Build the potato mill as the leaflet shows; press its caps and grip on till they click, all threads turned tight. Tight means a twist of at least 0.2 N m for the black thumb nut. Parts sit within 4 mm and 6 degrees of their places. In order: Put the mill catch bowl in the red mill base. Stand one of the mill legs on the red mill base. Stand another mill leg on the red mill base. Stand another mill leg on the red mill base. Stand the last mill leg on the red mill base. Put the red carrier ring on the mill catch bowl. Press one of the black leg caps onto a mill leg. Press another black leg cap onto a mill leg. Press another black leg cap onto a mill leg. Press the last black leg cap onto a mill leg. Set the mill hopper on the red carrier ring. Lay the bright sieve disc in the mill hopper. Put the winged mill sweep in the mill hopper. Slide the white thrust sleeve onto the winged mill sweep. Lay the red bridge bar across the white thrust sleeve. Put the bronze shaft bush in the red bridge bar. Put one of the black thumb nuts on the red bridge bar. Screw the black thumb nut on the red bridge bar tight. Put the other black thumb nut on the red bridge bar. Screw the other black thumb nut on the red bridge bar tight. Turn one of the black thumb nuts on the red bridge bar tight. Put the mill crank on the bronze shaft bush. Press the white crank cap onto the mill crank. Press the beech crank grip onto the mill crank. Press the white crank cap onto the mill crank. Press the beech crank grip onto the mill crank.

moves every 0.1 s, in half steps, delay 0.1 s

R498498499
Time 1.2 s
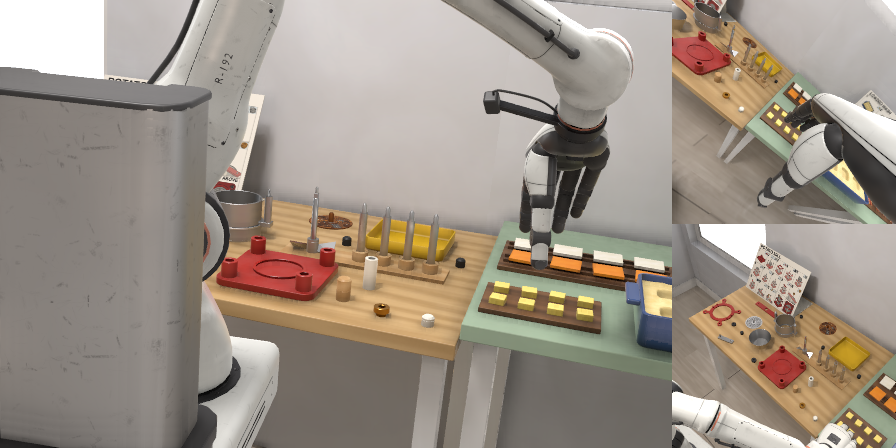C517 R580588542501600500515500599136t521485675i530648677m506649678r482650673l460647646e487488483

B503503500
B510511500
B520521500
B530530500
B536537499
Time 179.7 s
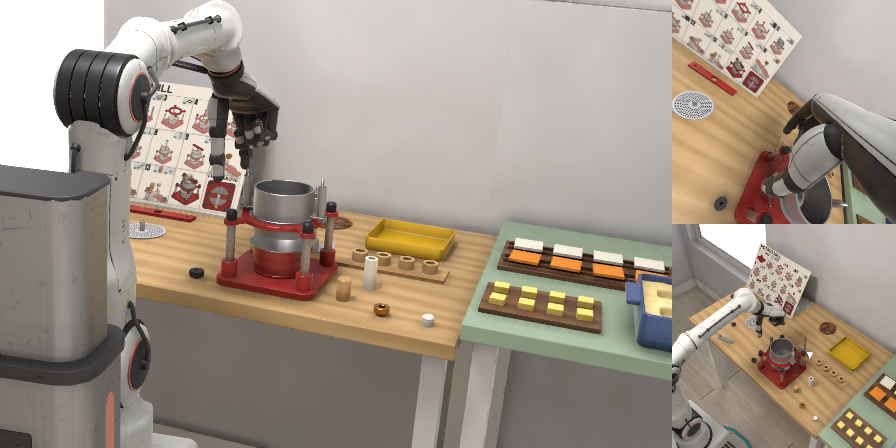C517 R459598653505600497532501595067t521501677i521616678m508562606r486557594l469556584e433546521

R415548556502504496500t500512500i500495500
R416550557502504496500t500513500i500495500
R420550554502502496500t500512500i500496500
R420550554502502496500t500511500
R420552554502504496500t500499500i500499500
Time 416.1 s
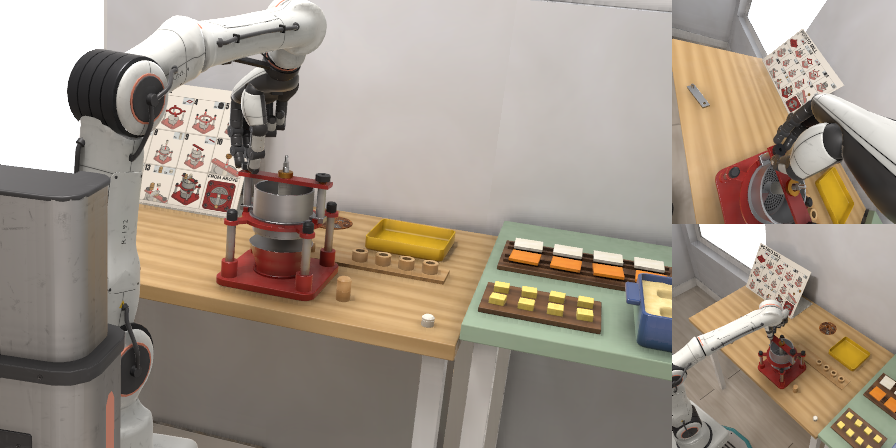C517 R469591639501600500459500591019t521544677i534584679m509584679r486557594l470556584e436546523

Rt503534487i497484493m499485492r500500496l501501496
Ri497483494m499484493r500500496l501501496
Rr500500496
Rr500501496l500501497
Rr499501496l500501497
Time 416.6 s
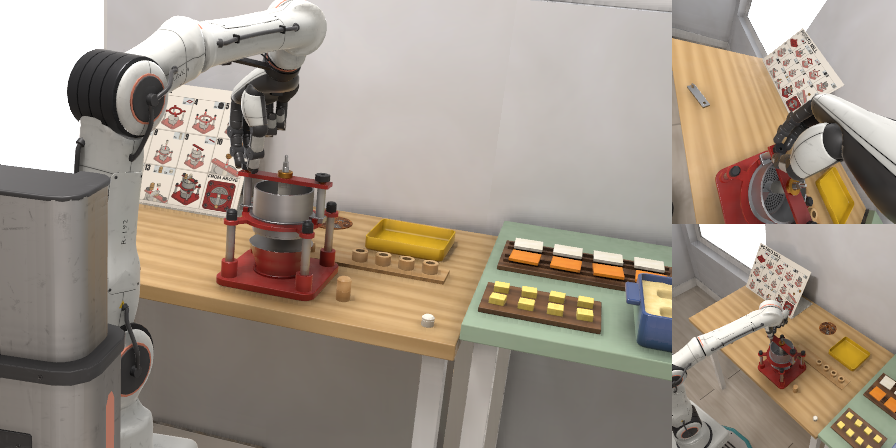C517 R469591639501600500459500591015t522547676i535584678m508583678r486557586l470557578e436546523

hold
R499498497500510500500r499501496l500501497
R499498497500524500500
R499498497500534500500
R499498497500536500500t505533488i496484494r500502498l500501499
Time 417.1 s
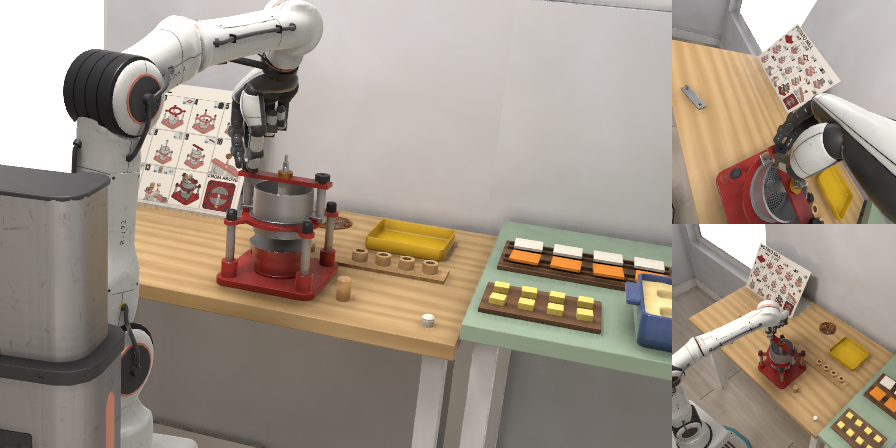C517 R469591639501600500467500594015t520547676i535583678m508584678r486558581l469558574e435546521

R498498499500534500500
R499498497501534498500
R499498497501524498500t509529490i496486495m500484493r500502499l500500499
Rt511532488i496485494m500483491
Rt512532488
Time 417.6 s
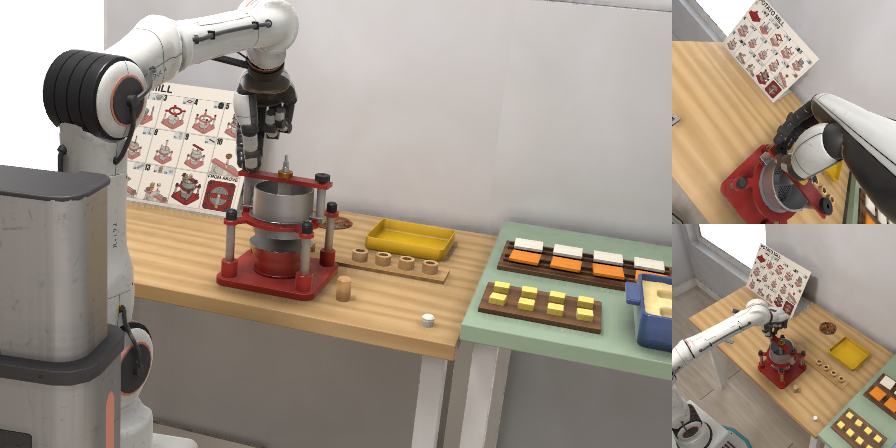C517 R469591639500600500496500600014t516548675i535582678m508585678r486560580l469559572e431545515

Rt513532488m499482491l501500500
hold
hold
R500498500500514500500
R500498500500526500500t514532488i496484494
R499498497500520500500
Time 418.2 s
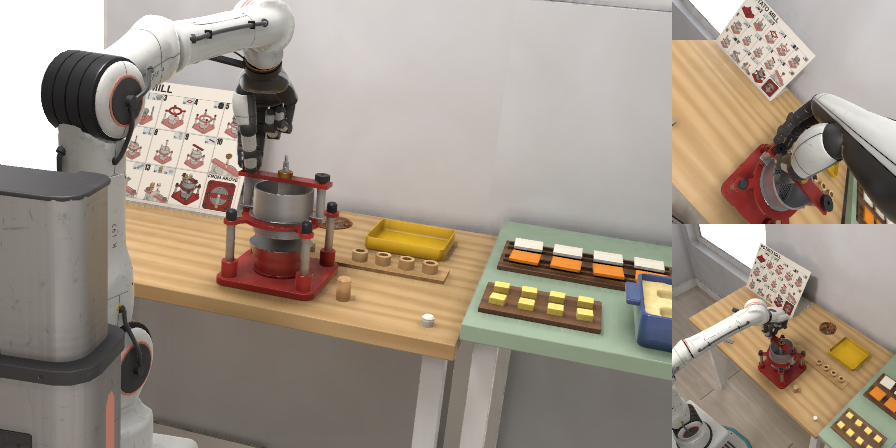C517 R469591639500600500502500600014t516548676i534583678m509585678r486562579l469559572e431545514

hold
R501498498
Rt515533488
hold
hold
Rt516533487i496483493
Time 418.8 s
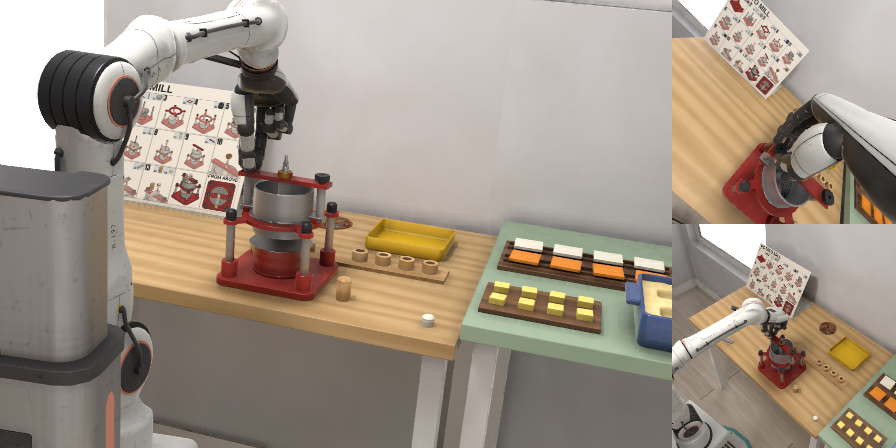C517 R469591639500600500508500600015t517548676i534583678m509585678r486562579l469559572e431545513

hold
R499498497
hold
R499498497
hold
Rt516533487i495482493
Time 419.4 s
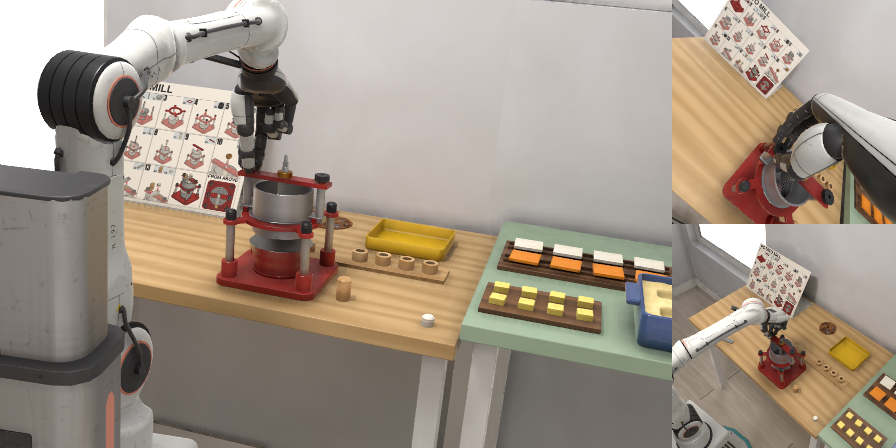C517 R469591639500600500507500600014t518548676i535583678m509584678r486562579l469559572e430545513

Rt513525492i496486495m499486494
Rt504509498i499495499m500495498
Rt499500500i501500500m500501500
R501498498498502499500t500499500i500501500
Rt501499500i500502500m500502500
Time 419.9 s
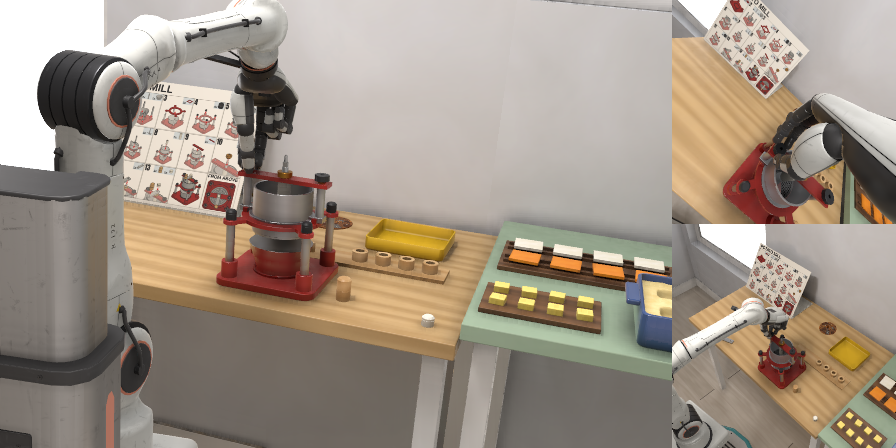C517 R469591639500600500508500600018t517546676i536584678m508586678r486562579l469559572e430545513

Rt501498500i499502500m500502500
Rt502495500i499506500m500506500r500499502l500499502
Rt503492500i500510499m500508499
Rt503495500i499508499m500506499r500497508l501497507
Ri499503500m501502500r500498505l501498504
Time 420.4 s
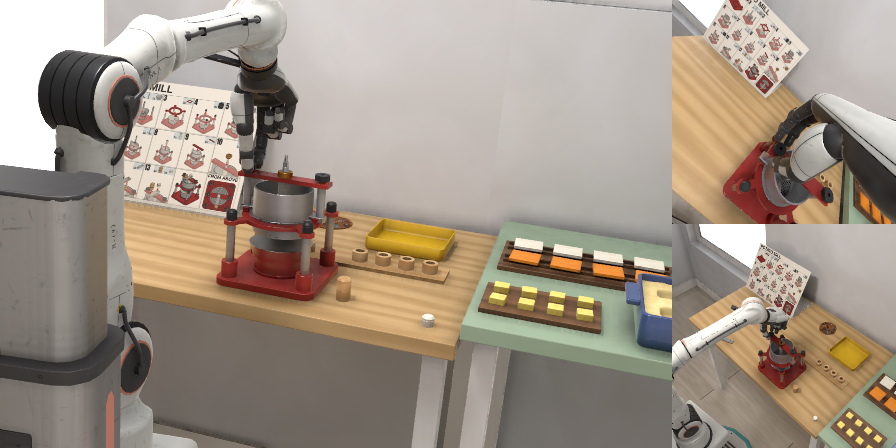C517 R469591639501600499508501600033t520539676i535593678m508594678r486560581l468558574e431545513

Rr500498509l501498508
Rr500499507
R499496497r500499506l501499506
R499486497
R500474500r500500501
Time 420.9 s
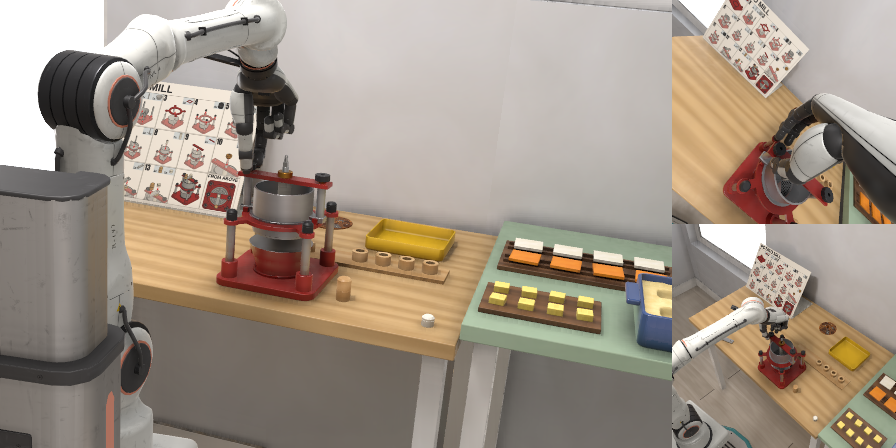C517 R469591639501600499508501600034t521539676i534594678m509594678r486557593l470555584e431545513

R500470500
R501474498
R501484498
hold
hold
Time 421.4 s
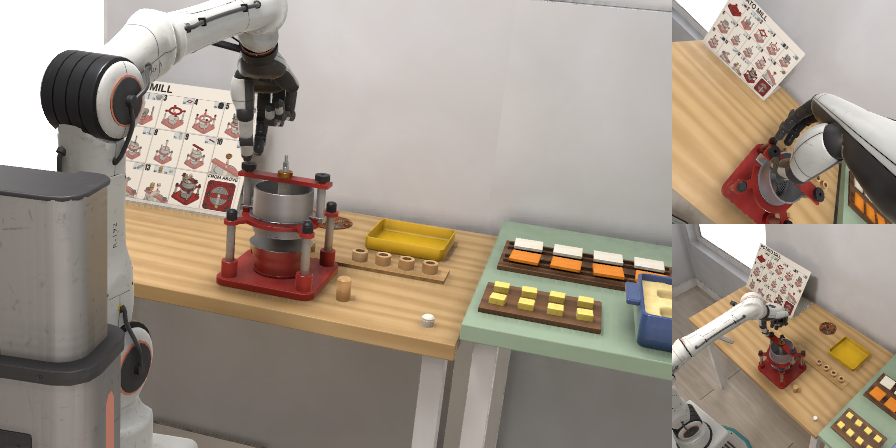C517 R469585639501600499508501600034t521539676i534594678m509594678r486557593l470555585e431545514

hold
hold
hold
R500498500
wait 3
Rt501499501i500503501m500499499
Rt500487503i498516503m499488492
Rt500470503i494535503m498470466
Rt500455499i494543499m499470444
Rt501464497i491534495m501483444
